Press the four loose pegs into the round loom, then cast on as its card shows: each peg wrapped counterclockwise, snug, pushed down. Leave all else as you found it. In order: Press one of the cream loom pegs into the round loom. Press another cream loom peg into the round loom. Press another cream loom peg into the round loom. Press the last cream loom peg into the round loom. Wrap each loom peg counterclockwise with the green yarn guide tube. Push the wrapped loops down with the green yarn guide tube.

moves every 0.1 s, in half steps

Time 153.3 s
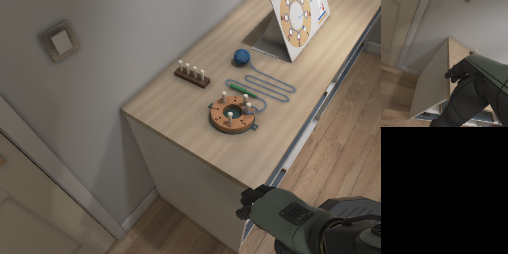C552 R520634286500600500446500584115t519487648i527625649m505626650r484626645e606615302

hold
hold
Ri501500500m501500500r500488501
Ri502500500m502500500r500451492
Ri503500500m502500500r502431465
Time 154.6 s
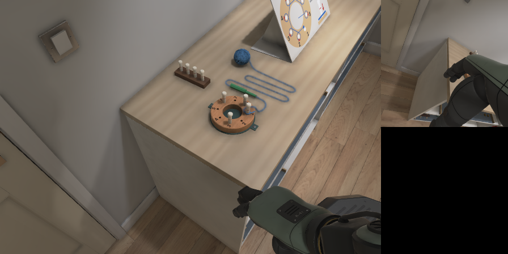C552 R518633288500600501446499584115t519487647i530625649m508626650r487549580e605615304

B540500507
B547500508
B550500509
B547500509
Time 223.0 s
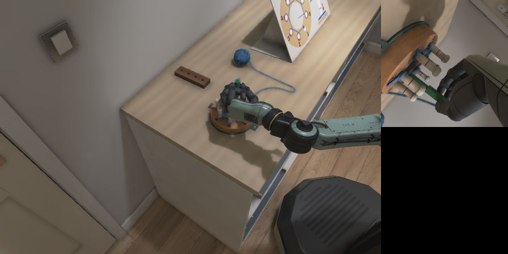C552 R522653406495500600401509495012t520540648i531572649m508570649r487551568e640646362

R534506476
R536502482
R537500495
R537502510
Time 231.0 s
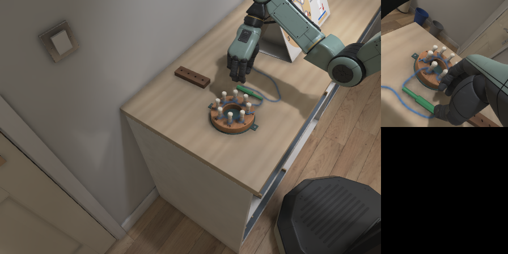C552 R531662435500600500437500422030t519531648i531580650m508581650r487548580e600632401

R500484500500518500500
R500472500500530500500
R502462499500540500500
R500458500501546502500
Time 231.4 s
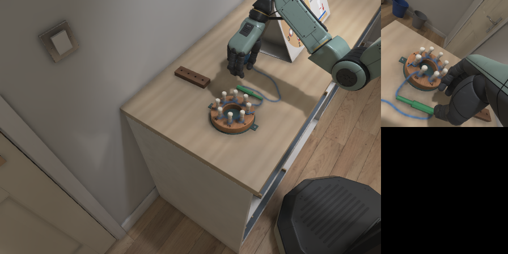C552 R531655435500600500420500441030t519531648i531580650m508581650r487548580e603633399

R500456500500548500500
R500456500500548500500
R500460500500544500500
R500468500498536501500
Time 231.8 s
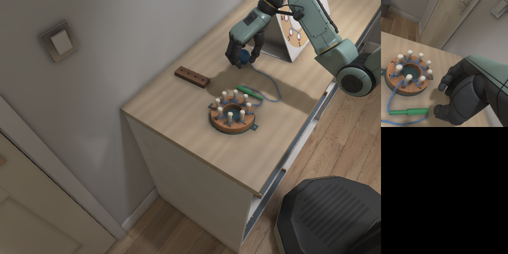C552 R531646435500600500404500472030t519531648i531580650m508581650r487548580e606636395

R500476500500526500500
R500486500500514500500
hold
hold
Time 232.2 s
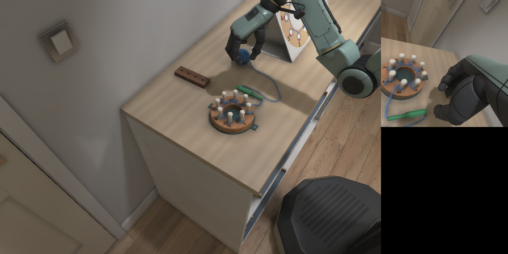C552 R531644435500600500402499481030t519531648i531580650m508581650r487548580e606636394

R500500500500500500500
hold
hold
hold
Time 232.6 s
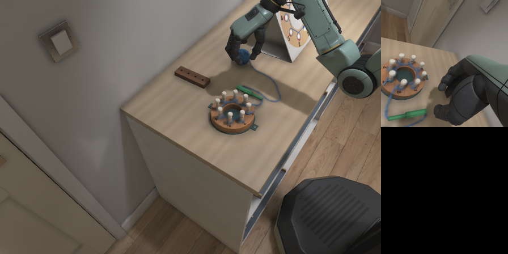C552 R531643435499600500402499481030t519531648i531580650m508581650r487548580e606636394

hold
hold
hold
hold
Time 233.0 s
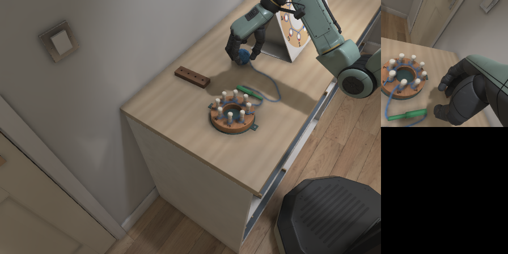C552 R531643435500600500402499481030t519531648i531580650m508581650r487548580e606636394

done
